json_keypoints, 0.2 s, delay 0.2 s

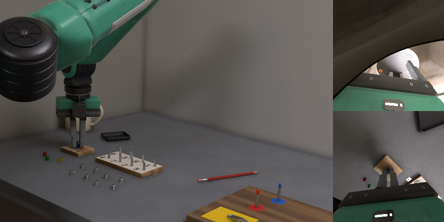R 550 -397 889, -1 -1 -100, -1 -100 1, 9. L 350 178 737, 0 0 -100, 0 -100 0, 110. Camera -870 -230 1325, 93 -27 -23, -26 -96 5
{"right": {"points": [550.8, -396.1, 1008.7, 549.9, -382.4, 888.6, 549.6, -411.7, 888.8]}, "left": {"points": [350.3, 178.1, 857.4, 350.1, 113.3, 737.3, 350.1, 243.3, 737.5]}}

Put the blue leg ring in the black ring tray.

{"right": {"points": [551.2, -395.7, 1011.5, 550.5, -382.9, 891.3, 550.2, -410.6, 891.6]}, "left": {"points": [350.1, 178.2, 857.4, 350.0, 113.3, 737.3, 350.0, 243.3, 737.5]}}
